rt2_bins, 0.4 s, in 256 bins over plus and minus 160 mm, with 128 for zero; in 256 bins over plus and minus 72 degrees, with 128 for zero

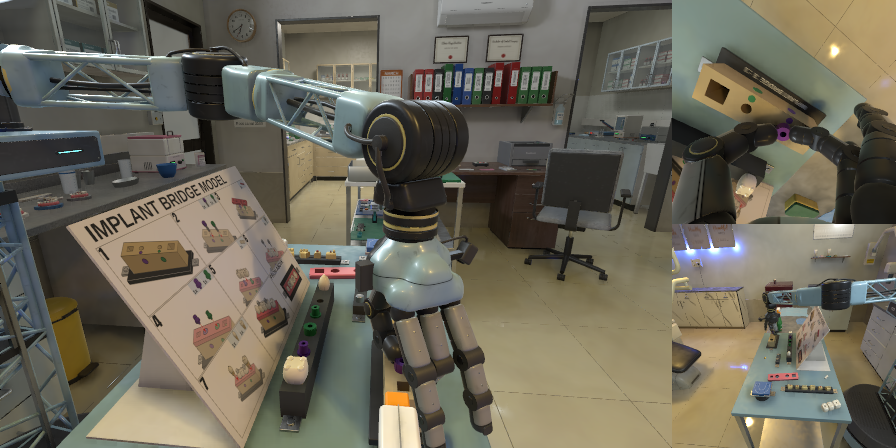R 907 -93 920, 0 -1 -100, 61 -80 1, 13, tips 0 -20 157, 30 99 174, 0 16 160, -30 100 175. Camera 917 -481 1224, -23 93 -29, 97 23 -1

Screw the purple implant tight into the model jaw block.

0 127 127 129 128 128 70 255 128 128 128 128 124 130 128 128 128 128 128 128
